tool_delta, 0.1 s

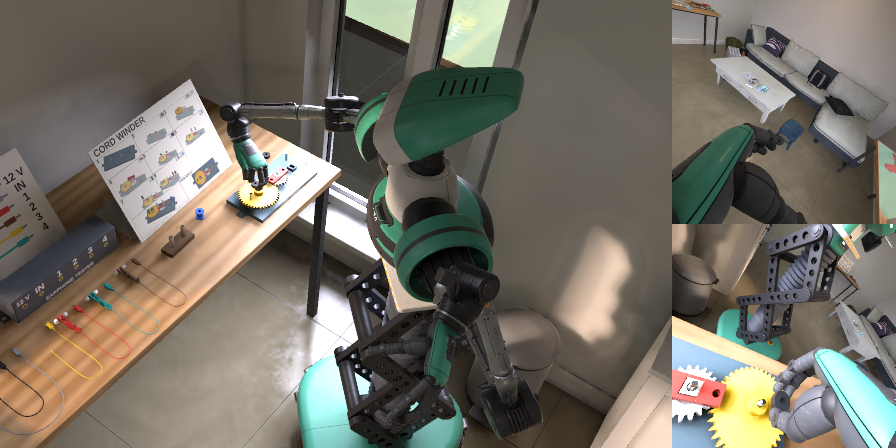R -120 1530 1630, 0 100 -7, 62 -5 -78, 17, tips 15 30 124, 24 61 125, 6 63 125, -10 43 56, -22 42 51. L 159 1044 657, -84 53 -14, -26 -15 95, 96, tips 15 12 123, 21 -106 124, 4 -106 125, -13 -107 122, -28 -104 102. Base. Camera 1613, 6 72 69, 100 -8 0

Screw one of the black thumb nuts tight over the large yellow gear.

R500500503500500501485t501512497i499495499m500493498r500500500l500500500 L500500500 B500500500
